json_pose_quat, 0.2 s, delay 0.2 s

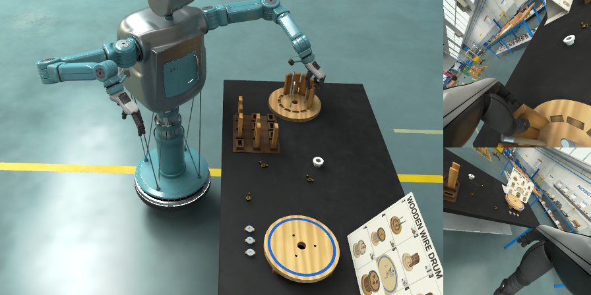R 358 -419 1103, 0 0 -100, 100 0 0, 96, tips 15 -12 123, 21 106 124, 4 106 125. L 594 428 985, -1 1 -100, -97 -23 0, 16, tips 15 -25 124, 15 -68 125, 6 -43 69. Base. Camera 1451 -1032 2157, -51 51 -69, 69 72 2
{"right": {"position": [0.358, -0.419, 1.103], "rotation": [0.000, -0.707, -0.707, 0.000], "gripper": 0.096, "thumb": [0.015, -0.012, 0.123], "index": [0.021, 0.106, 0.124], "middle": [0.004, 0.106, 0.125]}, "left": {"position": [0.594, 0.428, 0.985], "rotation": [0.001, -0.785, 0.619, 0.005], "gripper": 0.016, "thumb": [0.015, -0.025, 0.124], "index": [0.015, -0.068, 0.125], "middle": [0.006, -0.043, 0.069]}, "base": [0.000, 0.000, 0.000]}

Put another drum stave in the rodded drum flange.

{"left": {"position": [0.588, 0.379, 1.020], "rotation": [0.001, -0.809, 0.588, 0.003], "thumb": [0.015, -0.024, 0.124], "middle": [0.007, -0.043, 0.072]}}
